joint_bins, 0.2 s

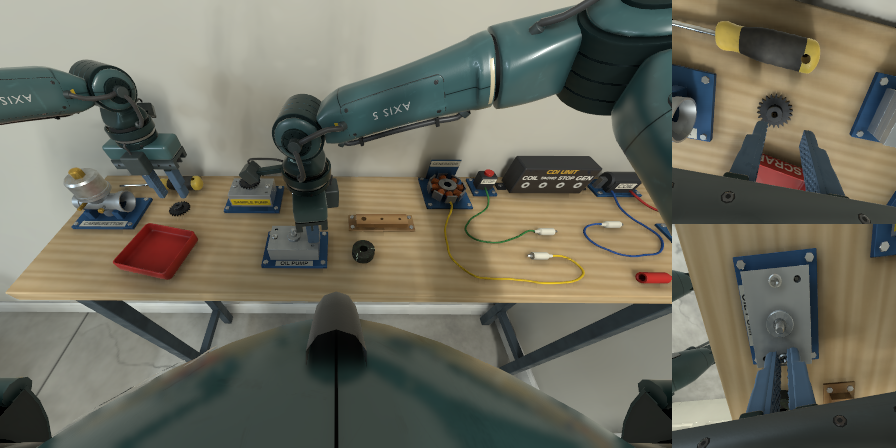R joints 107 5 -112 94 -74 69 166, 404 42 956, 0 0 -100, 99 12 0, 9. L joints 108 52 -120 85 -77 75 -152, 511 341 960, -1 -1 -100, -1 -100 1, 34. Torso joints 412. Base. Head 0 50. Camera 107 0 1335, 64 0 -77, 0 -100 0

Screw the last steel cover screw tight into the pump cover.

124 130 133 128 123 133 69 56 128 128 128 128 128 128 128 79 128 128 128 128 128 128
